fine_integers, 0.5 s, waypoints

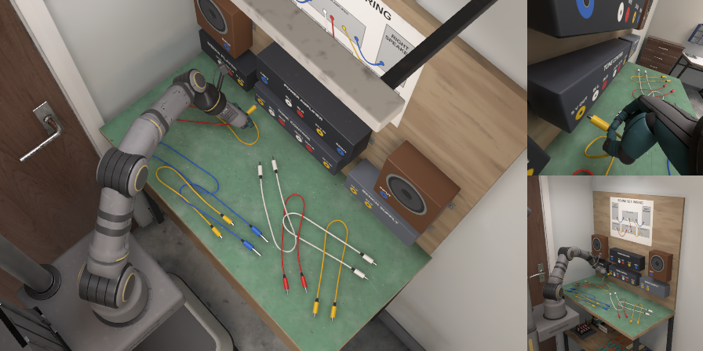R 592 135 107, 49 11 -87, -3 -99 -14, 0, tips 14 29 91, 16 42 92, 6 38 52. Base. Camera 93 -473 1593, 26 28 -92, 73 -68 0
59224,13538,10709,-29139,1049,-7511,0,1434,2922,9093,1604,4181,9199,555,3771,5179,0,0,0

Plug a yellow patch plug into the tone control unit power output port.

59347,13516,10555,-29197,1036,-7309,0,1564,3876,8654,1818,3266,8567,552,3773,5170,-1,5,0
